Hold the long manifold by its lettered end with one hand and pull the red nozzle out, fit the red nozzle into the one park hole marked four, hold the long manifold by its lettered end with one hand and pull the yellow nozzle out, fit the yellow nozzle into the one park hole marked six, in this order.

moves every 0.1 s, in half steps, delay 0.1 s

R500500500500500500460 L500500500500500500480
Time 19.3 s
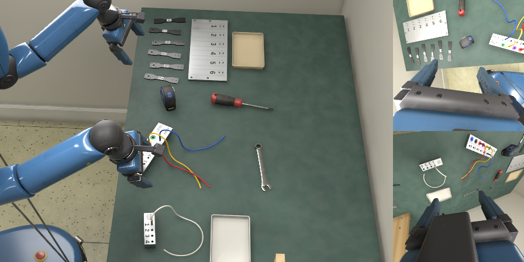C551 R481834491532589532493469595094e389809454 L465844606537592516469528409094e381815554

R496502505502506501460 L502500497502512504500
R493506509503516505460 L505504491504530511500
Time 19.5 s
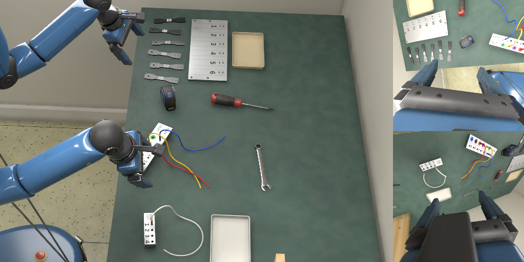C551 R481834492532589532495468595094e389809454 L466844606536592515465528410094e382815554

R488510518507528511500 L508508486508552519500
R483514528509540515500 L513512480509574525500
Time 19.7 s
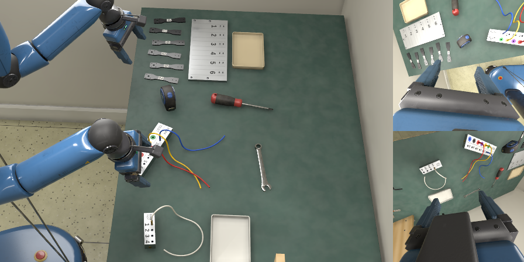C551 R479835494532590531506466594083e388809454 L466845604532594511447528420074e384815556

R481516531509546515460 L516512477509588525500
R481518534512546514460 L516512477507590521500
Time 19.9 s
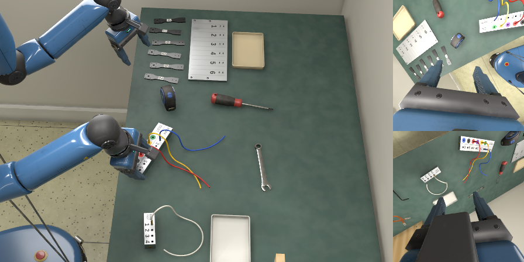C551 R477837497532590528525464590054e387810456 L468847602525597505421524443074e389814558

R481518534512548514462 L514510476504592518500
R481518531512548514500 L514510476503592515500
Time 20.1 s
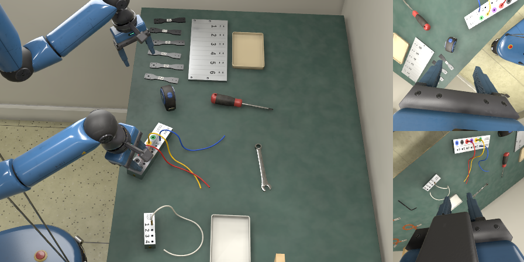C551 R475839501532591526543461582025e386810457 L470848599519598499405518474074e393813561

R481518531512548514500 L514510476501592511500
R481518531512548514500 L514510476498592509500
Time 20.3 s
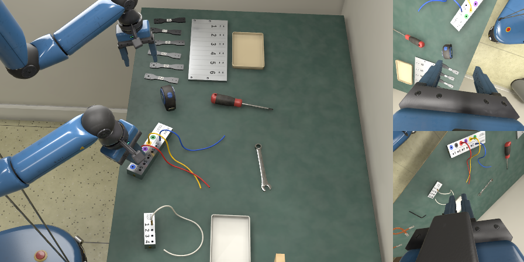C551 R473841504532592524559461571016e385810458 L472849596513599494401513509074e397812562

R481516534513548513500 L515510478495592506500
R481516534511548512500 L516510477493594502500
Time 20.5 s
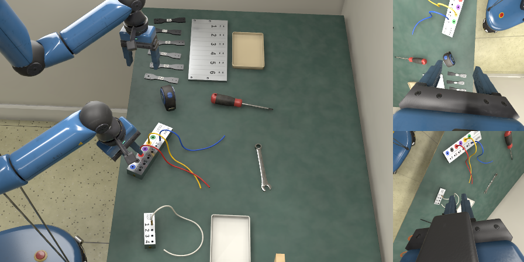C551 R471843508532592523573461556016e384810459 L473850594507599489410511543074e401811564

R481516534511548512500 L516510477491592498500
R482516532514548511500 L516508477491592495500
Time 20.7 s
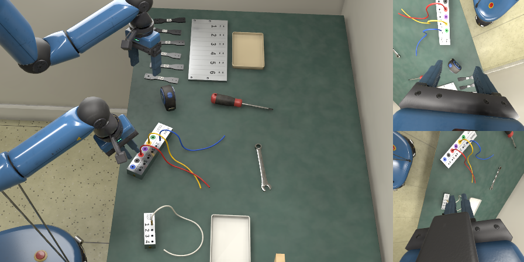C551 R469845512532593521584463540016e383810461 L475852591502599484431513571074e404810565

R482516532514548511500 L516508477491592493500
R482518532513548510500 L514510476489590491500
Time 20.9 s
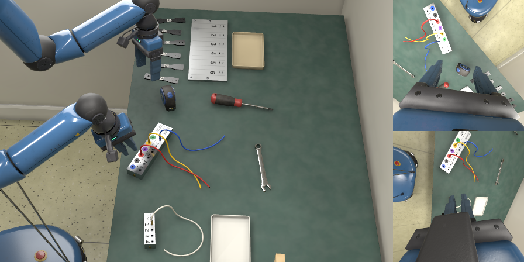C551 R467847515531593520591465522016e383810462 L477853589498598480461518590074e407809566

R485516534513548510500 L516510477487590490500
R485518534514548511500 L516510477486590486500
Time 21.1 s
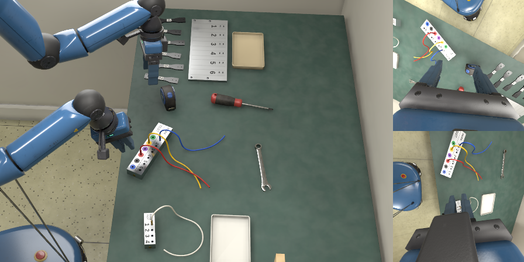C551 R465849519532593518595467503016e383810463 L479854586494597477495523597074e410808566

R485516534514548511500 L515508478485590483500
R485516534514548508500 L515508478486590482500
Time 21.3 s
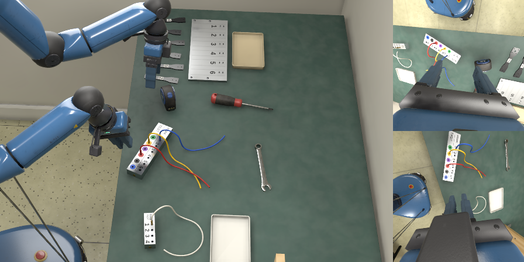C551 R464851523531593517595472483016e383809465 L480855584491596473530528591074e413807567

R487516536514548508500 L516508477485588480500
R487516536515548510500 L514510476483588479500
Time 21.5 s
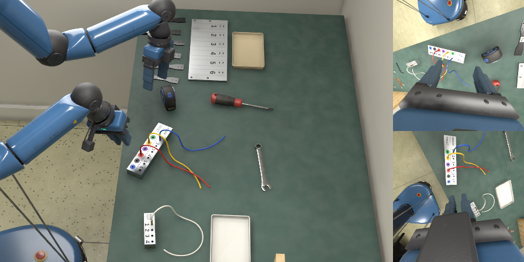C551 R462853527531594517590476465016e383809467 L482856581488595471560530574074e415805567

R490516535515548510500 L514508476485588478500
R494516536514548508500 L514508476484586475500
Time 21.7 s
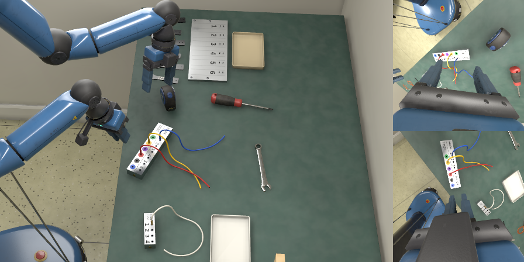C551 R461855531531594516583482447016e384808469 L484857578486594470584528547074e417804567

R497514539515548507500 L513508474484586475500
R499514537517548508500 L513508474486586473500
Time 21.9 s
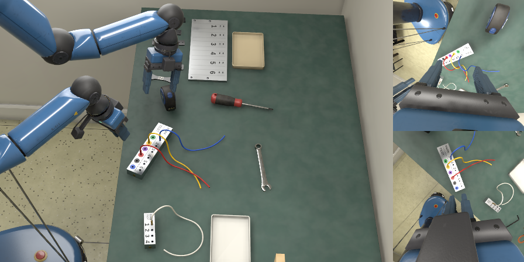C551 R461857535531594515572487432016e385807471 L485858575485594469597521515074e419804566

R505512535515544507500 L509508476486580473500
R512508527512538507500 L503506477487568477500
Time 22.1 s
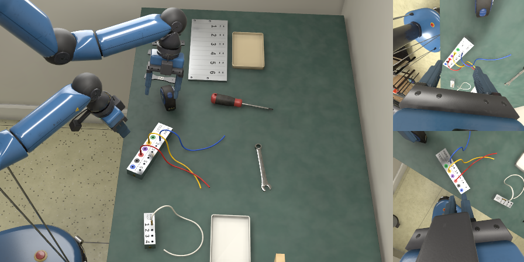C551 R462858539531594515559494420016e386805474 L486859573484594468598511483074e420803565

R512504520511528506500 L501502483491550483500
R510502510508518503500 L499500489494534488500
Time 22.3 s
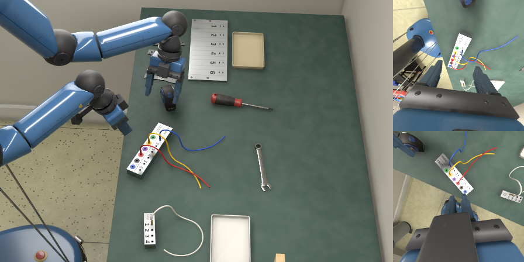C551 R463859542531594516549498413016e388804476 L487860571484593468593503464074e420804565

R505500504504510501500 L498500493497518495500
R502498501 L497500498498506499500
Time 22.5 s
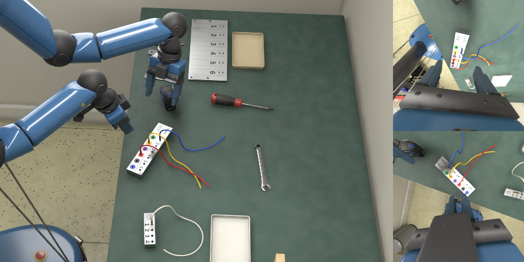C551 R464859542531594516545500411016e389803477 L486860570484593468590500456074e419804564

R500498500
hold
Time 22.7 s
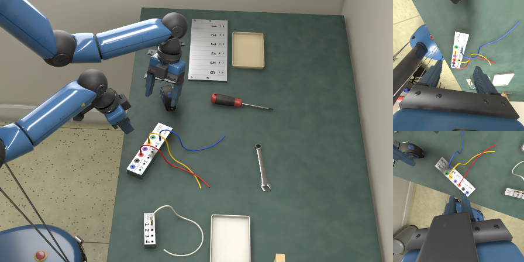C551 R464859542531594516545500411016e389803477 L486860570484593468590500456074e419804564

hold
R500504500 L500504500
R500516500e502514501 L500514500e500516500
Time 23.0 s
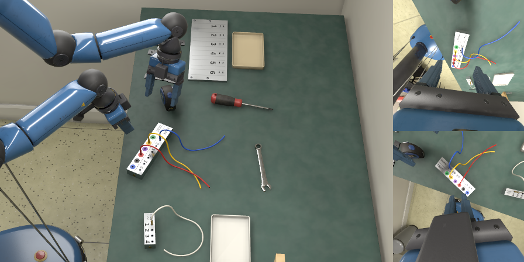C551 R464859542531594516545500411016e389803477 L486860570484593468590500456074e419804564

R500530500e502532501 L500528500e500534500
R498542499e500542500 L500542500e500542500
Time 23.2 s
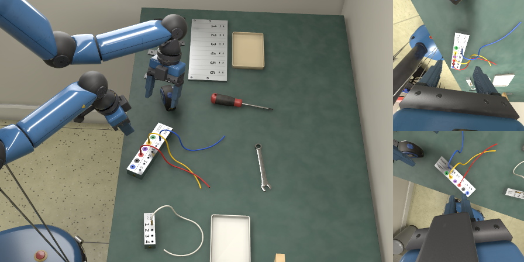C551 R464863542531594516545500411016e389807477 L486863570484593468590500456074e419807564

R500550500e500540500 L501552498e500542500
R500548500e502540501 L500550500e500540500
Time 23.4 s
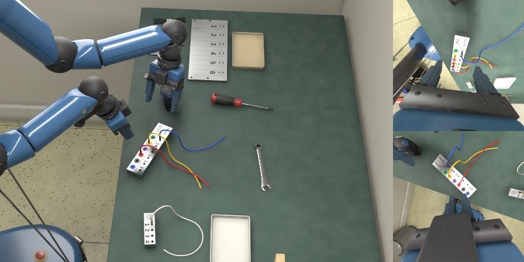C551 R464868542531594516546500411016e389811477 L486869570484593468590500456074e419812564

R500540500e502540501 L500540500e500540500
R500536500e502540501 L500536500e500540500
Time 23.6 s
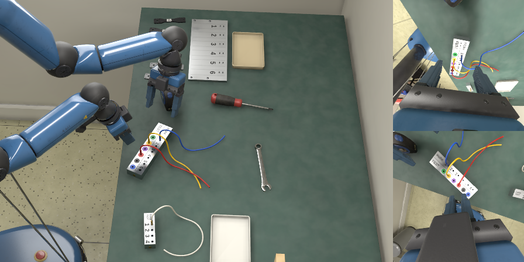C551 R464873542531594516545500411016e389816477 L486874570484593468590500456074e419816564

R498538499e502540501 L500536500e498540499
R498538499e502540501 L500538500e498540499
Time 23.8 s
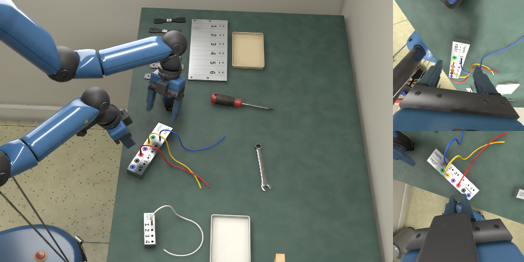C551 R464877542531594516546500411016e389820477 L486878570484593468590500456074e420821564

R500538500e502540501 L500538500e498540499
R500538500e502540501 L500538500e498542499
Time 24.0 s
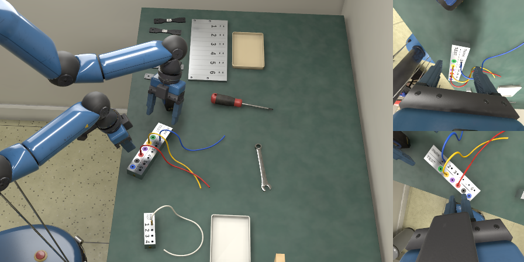C551 R464882542531594516546500411016e389825477 L486883570484593468590500456074e420825564

R500530500e502540501 L500530500e498542499
R500516500e502528501 L498516499e498530499
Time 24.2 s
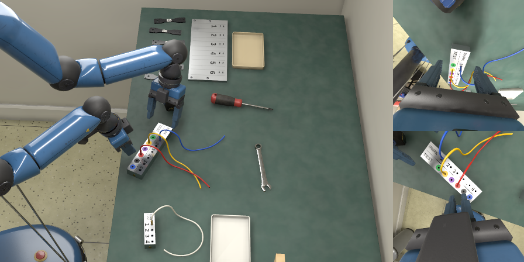C551 R464886542531594516546500411016e389830477 L486887570484593468590500456074e420830564

hold
hold
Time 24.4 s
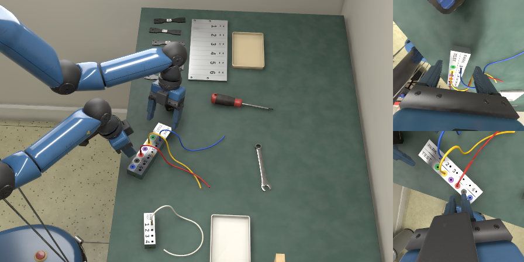C551 R464886542531594516546500411016e389831477 L486887570484593468590500456074e419831564

hold
hold
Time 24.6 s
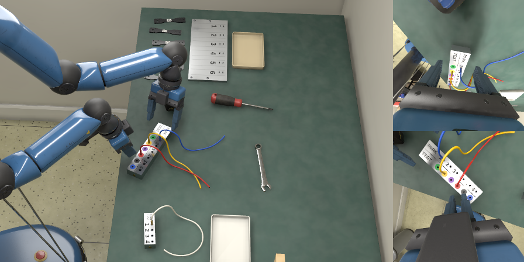C551 R464886542531594516546500411016e389831477 L486887570484593468590500456074e419831564

hold
R506510502 L497516498
R511518506 L495530493
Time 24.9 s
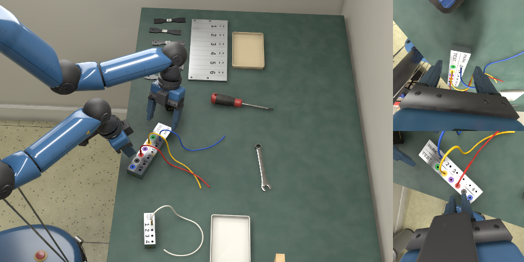C551 R464886542531594516546500411016e389831477 L486887570484593468590500456074e419831564

R517520508 L494536488
R518520509 L494538488
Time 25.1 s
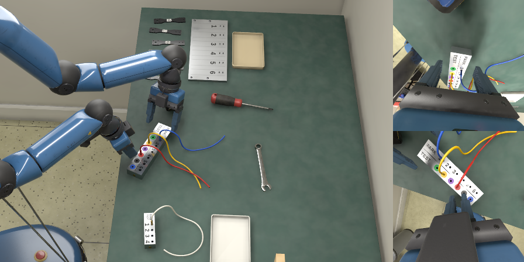C551 R466889543531594516546500411016e391829478 L485891569484593468590500456074e419832564

R517520508 L495536491
R515516507 L496528492
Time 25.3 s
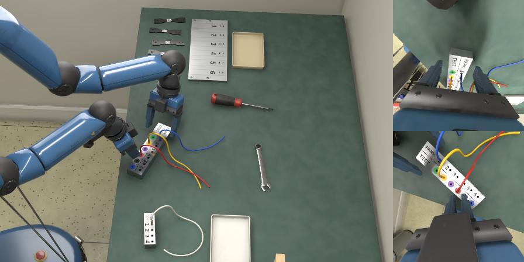C551 R468891544531594516546500411016e393828480 L485896567484593468590500456074e418832563

R509510505 L497520495
R506506502 L497512495
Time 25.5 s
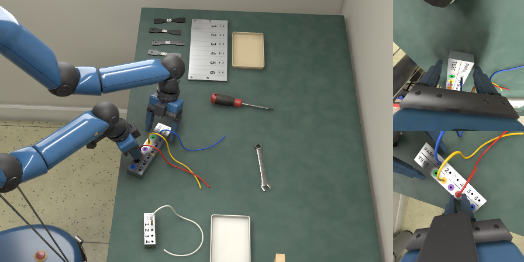C551 R469893545531594516546500411016e394827481 L485899567484593468590500456074e418832563

hold
R502500501
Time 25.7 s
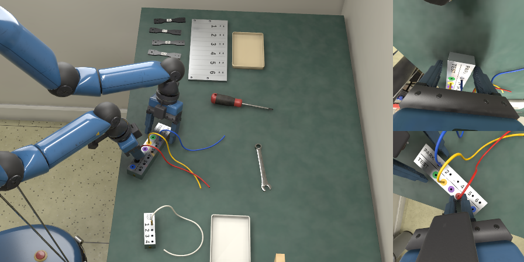C551 R470894545531594516546500411016e394826481 L484900566484593468590500456074e418832563

L500500500
hold
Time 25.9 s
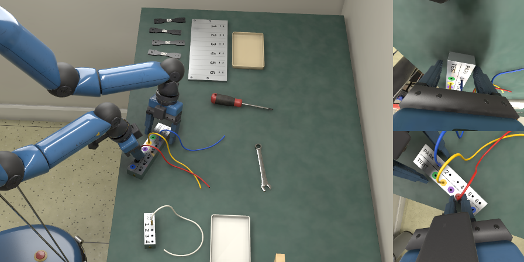C551 R470893545531594516546500411016e395826481 L484900566484593468590500456074e418832563

hold
hold
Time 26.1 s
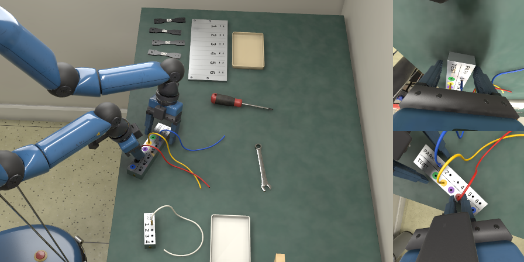C551 R470893545531594516546500411016e395826481 L484900566484593468590500456074e418832563

L500500500500500500460
L500500500500500500460
L500498500500500500460
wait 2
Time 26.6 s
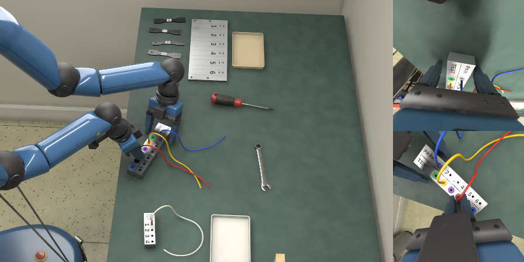C551 R470893545531594516546500411016e395826481 L484900566484593468590500456067e418832563

L498500499500500500460
L498500499500500500490
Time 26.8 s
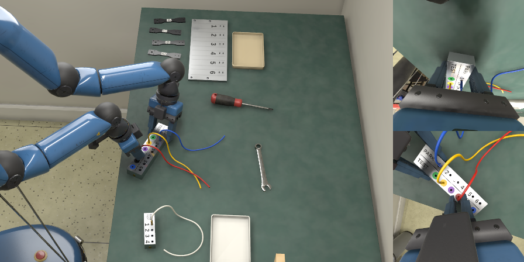C551 R470894545531594516546500411016e395826481 L484900566484593468590500456050e418832563

L497500500500500500490
L497504500500500500490
L498512499
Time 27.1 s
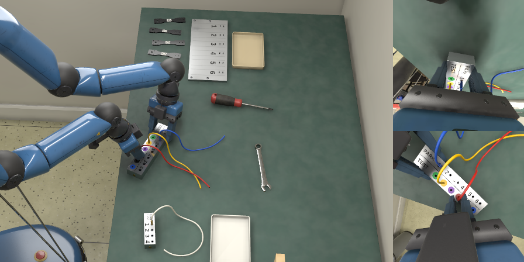C551 R470894545531594516546500411016e395826481 L484900566484593468590500456050e418832563

L498516499
hold
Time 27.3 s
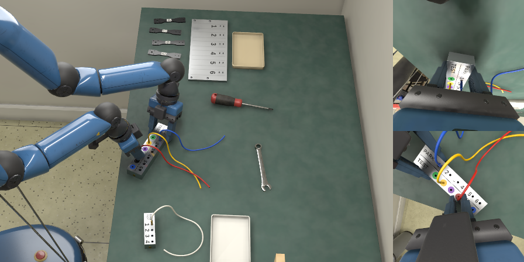C551 R470893545531594516546500411016e395826481 L484900566484593468590500456050e419832563

hold
hold
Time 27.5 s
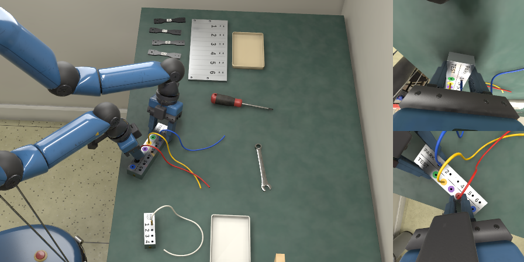C551 R469893545531594516546500411016e395826481 L484900566484593468590500456050e419832563

hold
hold
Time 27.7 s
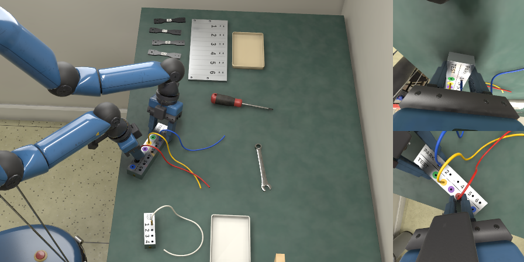C551 R470893545531594516546500411016e395826481 L484900566484593468590500456050e419832563

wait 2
R506502502
hold
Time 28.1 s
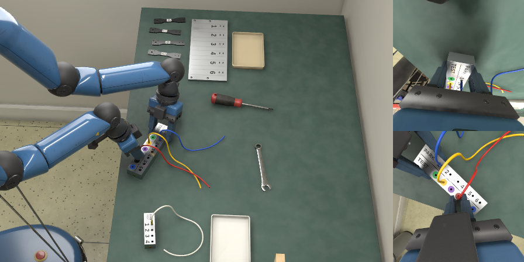C551 R470893545531594516546500411016e395826481 L484900566484593468590500456050e419832563

hold
hold
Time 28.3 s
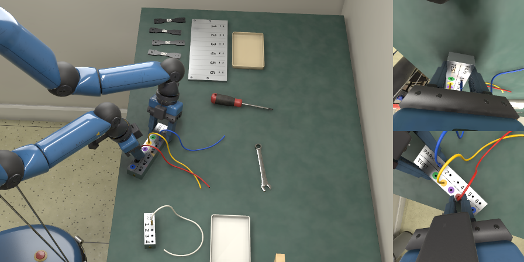C551 R470893545531594516546500411016e395826482 L484900566484593468590500456050e419832563

R502500501499500502484
hold
hold
